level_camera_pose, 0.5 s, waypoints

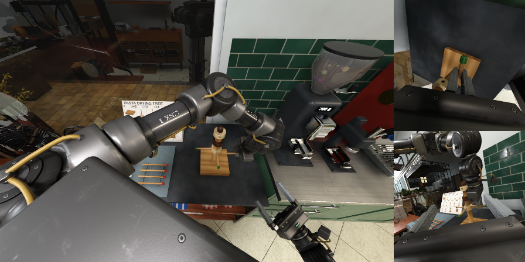R 267 517 145, -52 -24 82, 85 0 53, 110. L 218 608 376, -9 94 33, 1 33 -94, 9. Base. Camera 1610, 0 75 66, 100 0 0
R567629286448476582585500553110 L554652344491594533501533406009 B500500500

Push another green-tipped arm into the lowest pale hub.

L558659356492594534498534406000
